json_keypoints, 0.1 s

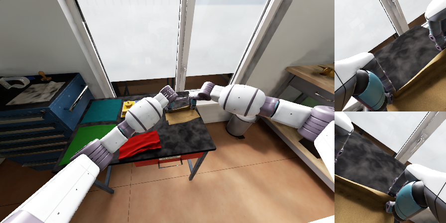R 805 -315 831, 0 0 -100, 100 -2 0, 0, tips 22 53 150, 30 72 153, 6 66 152. L 808 -130 829, -1 0 -100, -100 3 1, 0, tips 16 -48 151, 26 -63 155, 7 -68 151. Base. Head -10 45. Camera 205 -14 1425, 70 -12 -71, -17 -99 0
{"right": {"points": [806.0, -314.5, 950.7, 795.5, -314.6, 830.7, 815.5, -315.1, 830.7], "thumb": [22.3, 53.4, 150.5], "index": [29.9, 72.2, 152.9], "middle": [5.8, 65.9, 152.4]}, "left": {"points": [808.6, -130.3, 949.1, 797.6, -129.6, 829.2, 817.6, -130.2, 829.0], "thumb": [15.7, -48.5, 150.6], "index": [26.4, -62.6, 154.6], "middle": [6.6, -68.1, 151.4]}, "base": [0.0, 0.0, 0.000], "head": [-0.173, 0.787]}

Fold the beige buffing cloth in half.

{"right": {"points": [808.5, -314.9, 946.7, 798.4, -315.1, 826.7, 818.6, -315.6, 826.7], "thumb": [24.2, 70.2, 143.2], "index": [29.4, 60.6, 148.6], "middle": [6.3, 61.0, 150.0]}, "left": {"points": [811.3, -129.6, 945.1, 800.8, -129.1, 825.1, 820.8, -129.8, 825.0], "thumb": [24.0, -68.4, 143.2], "index": [29.0, -42.8, 145.9], "middle": [6.7, -66.5, 150.6]}, "base": [0.0, 0.1, 0.000], "head": [-0.171, 0.785]}
